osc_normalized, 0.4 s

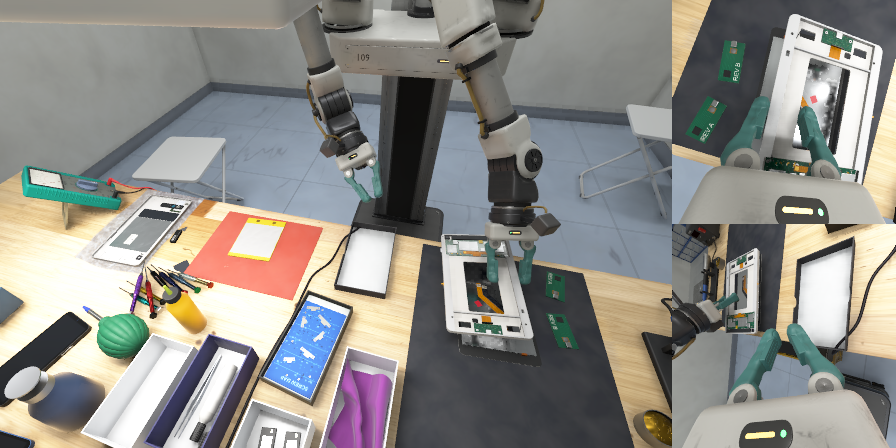R 462 -22 117, 57 55 -61, 31 -84 -45, 8. L 545 241 53, 63 16 -76, 11 -99 -11, 32. Camera 915 63 513, -65 -24 -72, -29 96 -5

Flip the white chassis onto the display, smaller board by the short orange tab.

[0.000, 0.000, 0.000, 0.000, 0.000, 0.000, 0.75, 0.093, 0.143, -0.115, -0.011, 0.001, -0.001, 0.61]
